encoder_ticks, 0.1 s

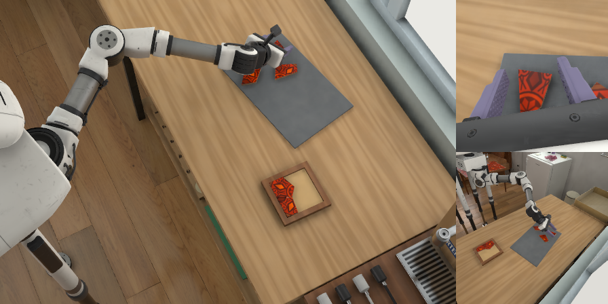R joints -31 100 103 82 132 60 -81, 997 -51 39, 79 17 -59, 21 -98 0, 60. Torso joints 477. Camera 110 -835 1716, 29 33 -90, 74 -67 -1
1692,3188,3215,2985,3551,2733,1125,60,477

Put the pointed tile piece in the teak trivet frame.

1698,3178,3221,2973,3559,2726,1125,60,477
